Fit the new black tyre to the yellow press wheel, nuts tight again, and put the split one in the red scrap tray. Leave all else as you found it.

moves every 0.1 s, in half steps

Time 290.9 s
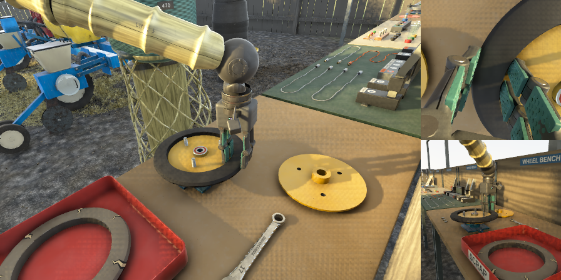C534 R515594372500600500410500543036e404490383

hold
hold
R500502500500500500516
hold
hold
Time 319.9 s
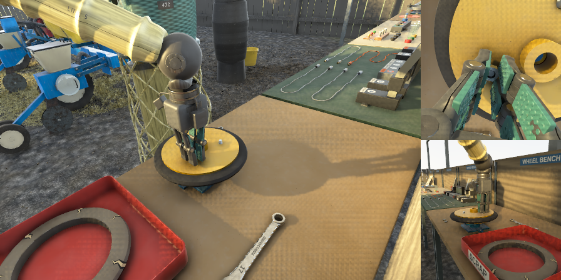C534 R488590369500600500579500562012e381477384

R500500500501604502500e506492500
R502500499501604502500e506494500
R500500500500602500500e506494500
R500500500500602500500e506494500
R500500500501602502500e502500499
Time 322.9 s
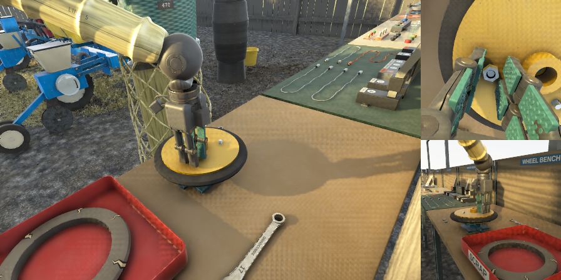C534 R488590369500600500543500590024e381478384

R500498500500396500500
R500500500500398500500e502504499
R502500501500398500500e500504500
R501500502500398500500e496510499
R500498500500398500500
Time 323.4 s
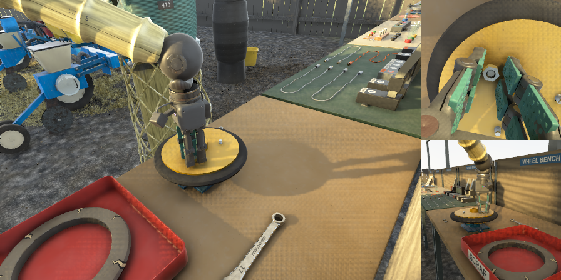C534 R488590369500600500451500587024e381479384

R500500500500398500500e500502500
R502500501500398500500e500506500
R501500502500398500500e498504501
R500498500500396500500e500500500
R500498500500396500500e496508499
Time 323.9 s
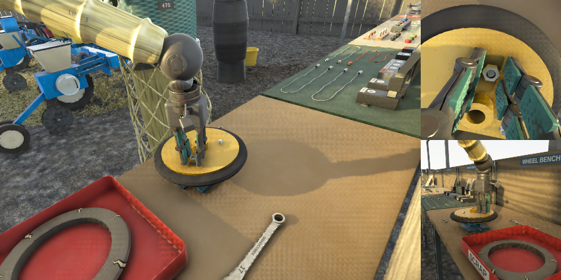C534 R488590369500600500400500510024e380480384

R500498500500398500500
R501502502500398500500e500504500
R501500502500398500500
R500498500500400500500e500504500
R500498500500432500500
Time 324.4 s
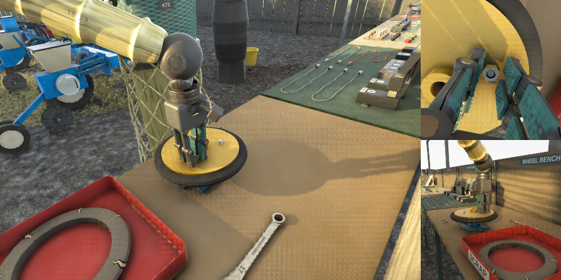C534 R488590369500600500434500425024e380480384

R501500502500472500500
hold
R502500499500500500476
R500500500
hold
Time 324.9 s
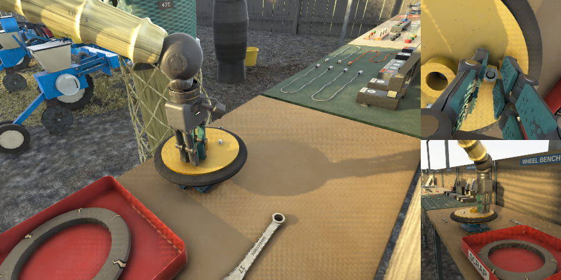C534 R488590369500600500444500417014e380480384

hold
R501500502500504500500
R501500502500536500500e500502500
R501500502500576500500
R501500502500596500500e500500500
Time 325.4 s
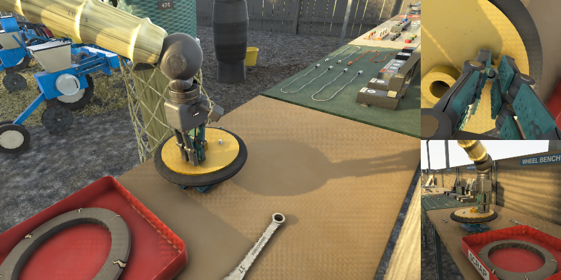C534 R488590369500600500423500436012e380480384

R501500502500600500500
R501500502500602500500e500500500
R501500502500602500500
R501500502500604500500e500500500
R501500502500604500500
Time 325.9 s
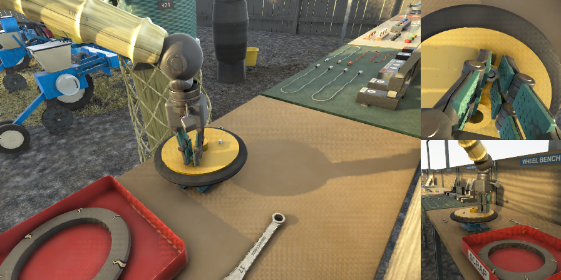C534 R488590369500600500403500525012e381480384

R501500502500602500500e500500500
R501500502500602500500
R501500502500602500500e500498500
R501500502500602500500e500500500
R501500502500602500500e500498500
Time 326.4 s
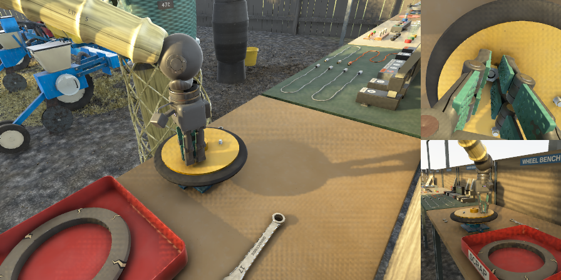C534 R488590369500600500465500594012e381479384

R501500502500602500500e500498500
R501500502500602500500
R501500502500602500500e506492500
R501500502501604502500e500500500
R501500502499604502500
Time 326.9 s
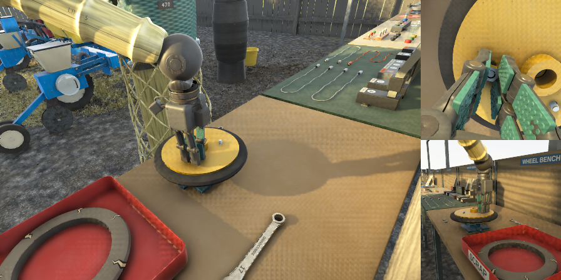C534 R488590369500600500557500582012e381478384

R501500502498602501500e506492500
R501500502500602500500e500498500
R501500502500602500500
R501500502501602502500e506492500
R501500502501602502500e500498500
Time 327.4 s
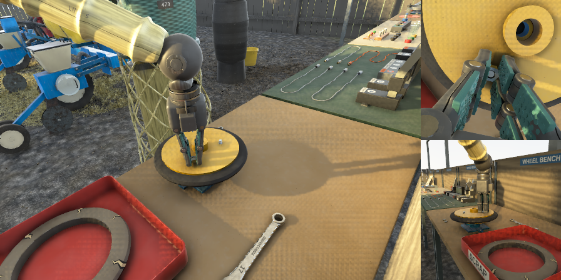C534 R488590369500600500600500502012e382476384

R501500502500604500500
R501500502500604500500e506494500
R501500502500602500500e504494501
R501500502500602500500e504496501
R501500502500580500500
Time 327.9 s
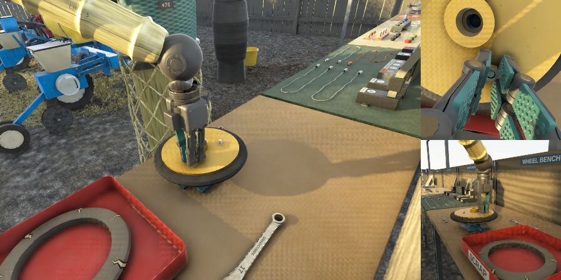C534 R488590369500600500558500419012e383475384

R501500502500540500500
hold
hold
R501500502500498500512
hold
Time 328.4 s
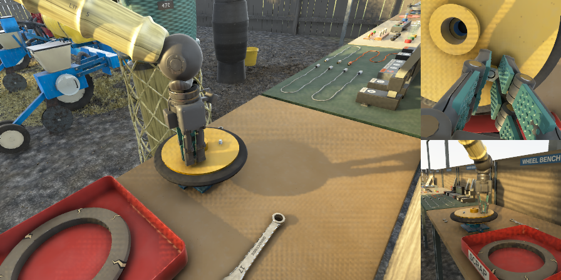C534 R488590369500600500543500410013e384474385

hold
hold
R500498500500492500500e496506499
R500498500500458500500e496508499
R500500500500420500500e496508499
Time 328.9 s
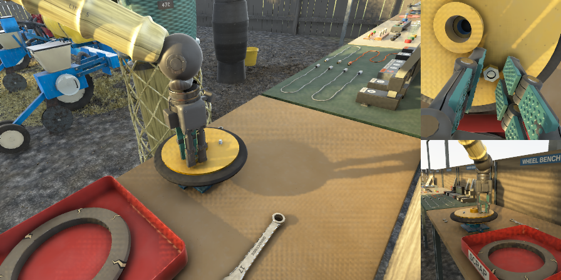C534 R488590369500600500555500417024e383475384

R500500500500402500500e496510499
R500500500500398500500
R500500500500396500500e500502500
R502498499500398500500e496510499
R500498500500398500500
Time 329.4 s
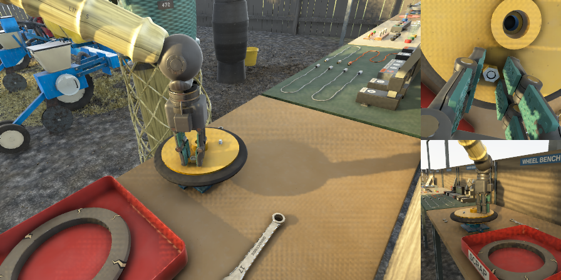C534 R488590369500600500600500495024e382477384

R500500500500398500500e500502500
R501500502500398500500e500506500
R501500502500396500500e494508500
R500498500500396500500e494506500
R500500500500398500500
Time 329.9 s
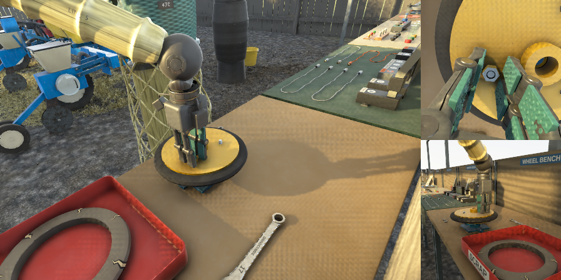C534 R488590369500600500561500579024e381478384

R501500502500398500500e502506499
R502500501500398500500e496510499
R501500502500398500500
R500498500500398500500e500502500
R500500500500398500500
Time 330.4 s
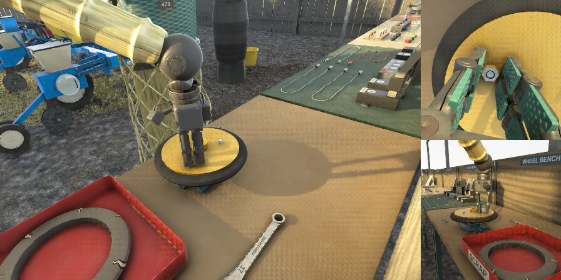C534 R488590369500600500470500595024e381479384

R502500499500398500500e500504500
R502498501500396500500e494508500
R501500502500396500500
R500500500500398500500e500500500
R500500500500398500500e498504501
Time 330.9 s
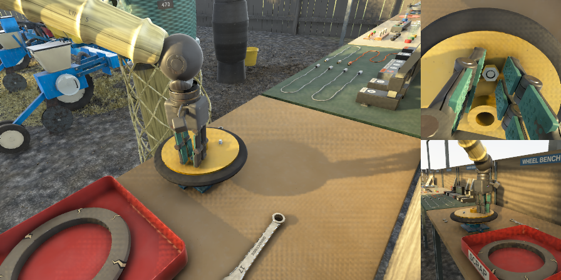C534 R488590369500600500405500530024e381480384

R501500502500398500500e494508500
R501498502500398500500
R500498500500398500500e500500500
R501502502500398500500e500508500
R501500502502398499500
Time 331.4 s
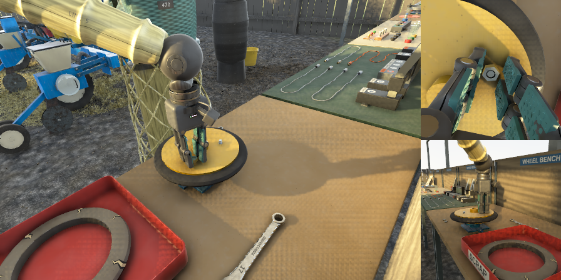C534 R488590369500600500420500440024e380481384

R500498500502428499500e500500500
R500498500500470500500
hold
R500500500500500500476
hold
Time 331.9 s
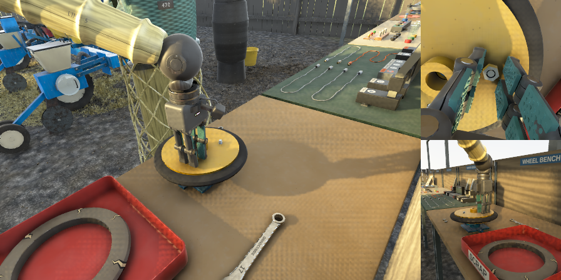C534 R488590369500600500444500417024e380481384

hold
hold
hold
hold
hold
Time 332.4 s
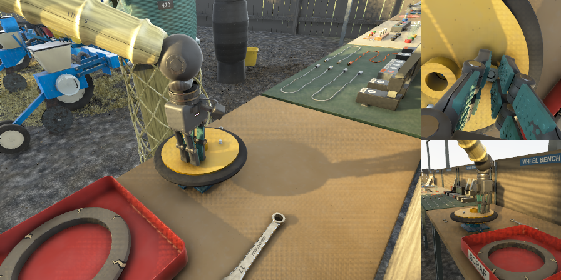C534 R488590369500600500444500417012e380481384

R501500502500530500500e502504499
R501500502500572500500
R501500502498596501500e500500500
R501500502498602501500
R501500502500602500500e500500500
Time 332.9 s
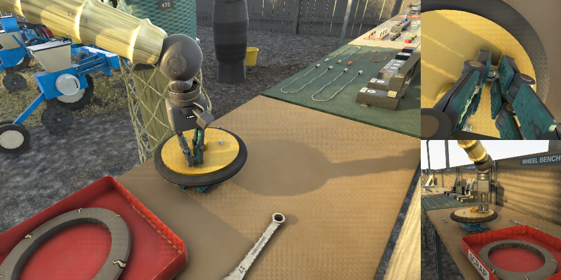C534 R488590369500600500403500476012e380481384

R501500502500602500500
R501500502500602500500e500498500
R501500502500602500500
R501500502500602500500e500500500
R501500502500604500500
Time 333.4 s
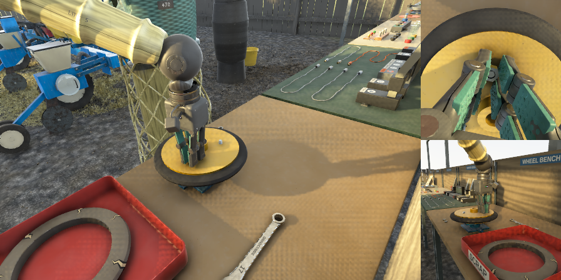C534 R488590369500600500424500565012e380480384

R501500502500604500500e500500500
R501500502500602500500
R501500502500602500500e500498500
R501500502500602500500
R501500502500602500500e500500500
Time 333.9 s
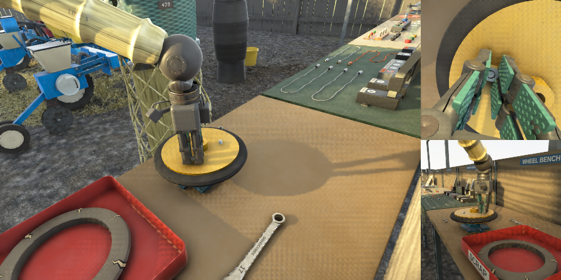C534 R488590369500600500510500599012e381478384

R501500502500602500500
R501500502500602500500e506496500
R501500502500604500500e502500499
R501500502500604500500
R501500502500602500500e506492500
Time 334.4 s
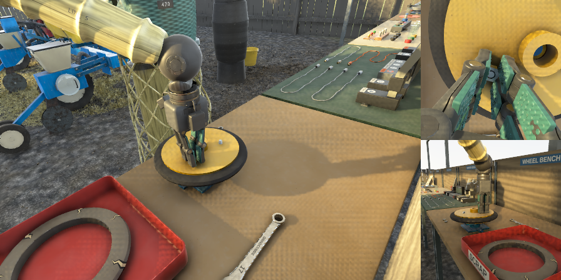C534 R488590369501600500587500549012e382477384

R501500502501602502500e506496500
R501500502501602502500e500500500
R501500502500602500500
R501500502500602500500e506492500
R501500502501602502500e506496500
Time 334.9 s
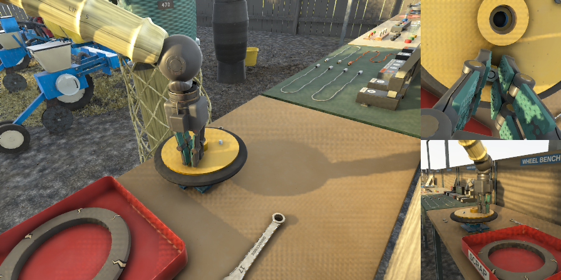C534 R488590369500600500590500457012e382476384

R501500502500604500500e502500499
R501500502500604500500
R501500502500582500500e506494500
R501500502500542500500
hold
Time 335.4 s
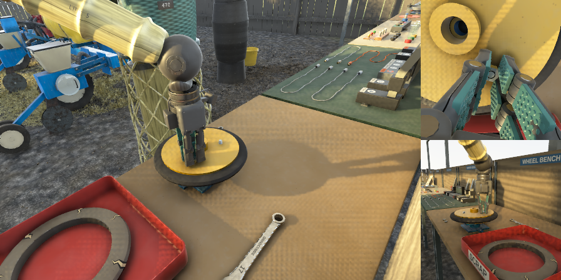C534 R488590369500600500544500410012e383475384

hold
R501498502500500500512
hold
hold
R502500499
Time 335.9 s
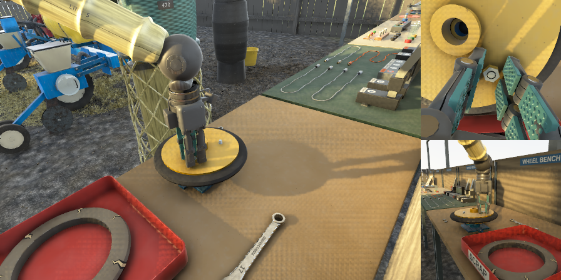C534 R488590369500600500544500410024e383475384

R502500499500494500500
R500500500500462500500e496508499
R500500500500422500500
R500500500500402500500e496508499
R500498500500398500500
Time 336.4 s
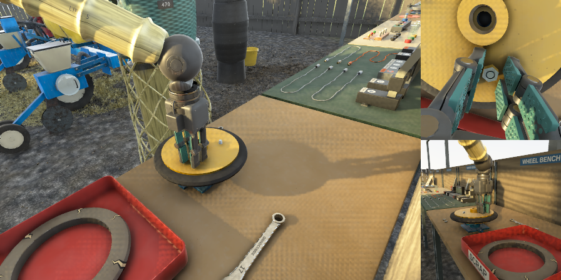C534 R488591369500600500586500448024e383476384

R500500500500398500500e500504500
R502498501500398500500e500508500
R501498502500398500500e494510500
R500498500500398500500
R500500500500398500500e496508499
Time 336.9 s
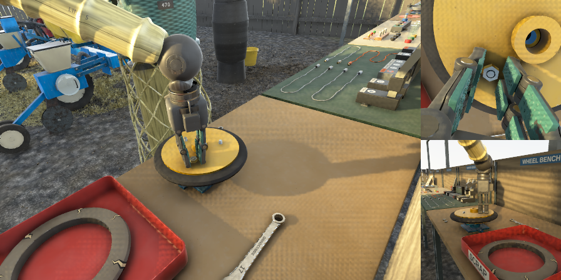C534 R488590369500600500591500540024e382477384

R501500502500398500500
R500500500500398500500e500504500
R502500499500398500500e502506499
R501500502500398500500e496510499
R501498502500396500500
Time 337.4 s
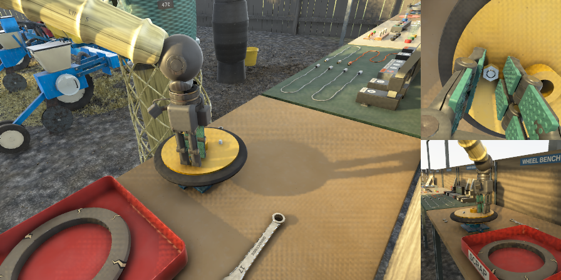C534 R488590369500600500520500598024e381479384

R501500502500396500500e500502500
R502500499500398500500e500504500
R500500500500398500500e494508500
R500498500500398500500
R501500502500398500500e500504500
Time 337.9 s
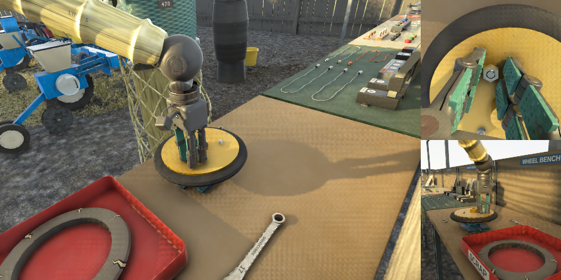C534 R488590369500600500431500572024e381479384

R502500501500398500500
R501500502500398500500e498504501
R500498500500396500500e494508500
R498500501500396500500
R500498500500398500500e500498500
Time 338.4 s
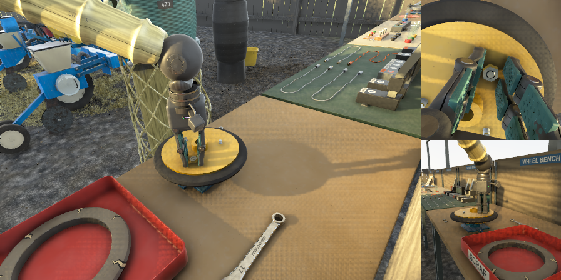C534 R488590369500600500401500484024e380480384

R501500502500398500500e500504500
R502500501502398499500e498504501
R500500500502398499500e500504500
R500500500500424500500
R500498500500466500500
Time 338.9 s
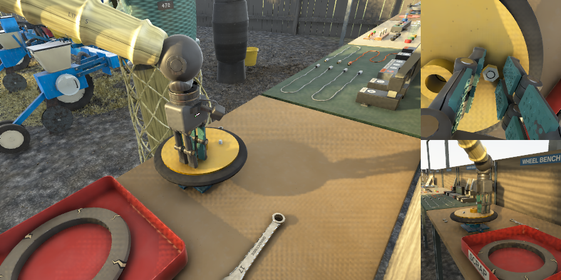C534 R488590369500600500441500419024e380481384

R501500502500492500500
R501500502500500500476
hold
hold
hold
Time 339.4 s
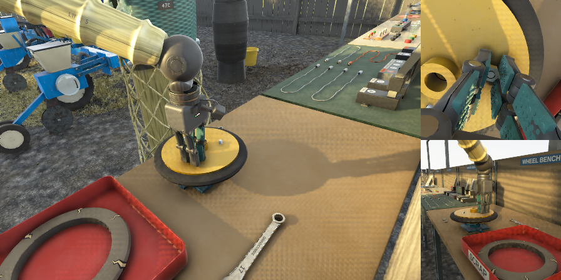C534 R488591369500600500444500417013e380481384

hold
R500498500500526500500e500502500
R500498500500568500500e500502500
R500498500498596501500e502500499
R500498500498604501500e502500499
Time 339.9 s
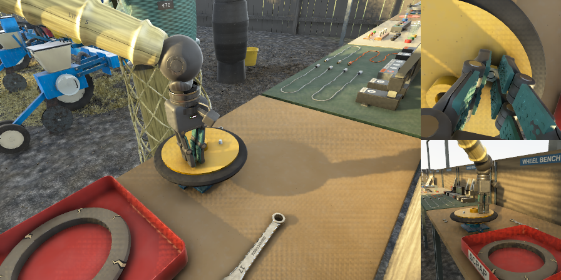C534 R488591369500600500410500456012e380481384

R500498500500604500500
R500498500500604500500e500498500
R502498499498604501500
R502498499500604500500e506494500
R500498500500604500500e500500500
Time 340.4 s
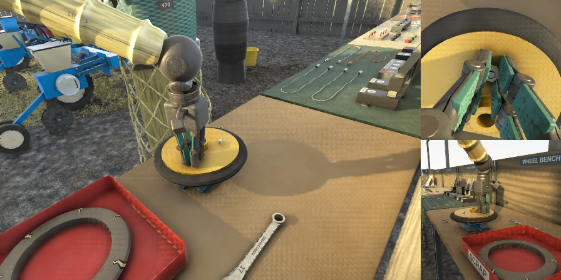C534 R488591369501600500413500550012e380480384

R500498500501602502500
R500498500501604502500e508494500
R501498502501604502500e506498500
R501498502501604502500e500500500
R501498502501604502500
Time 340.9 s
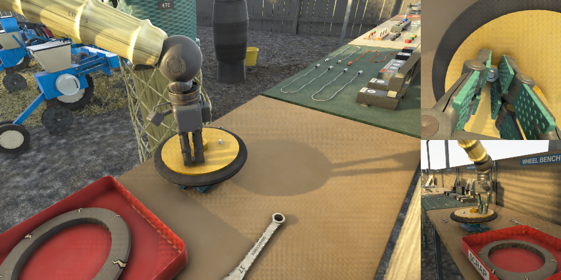C534 R488591369501600500482500598012e380480384

R501498502501604502500e508492500
R501498502501604502500e502500499
R501498502501604502500
R500498500501604502500e506492500
R501498502501604502500e506496500
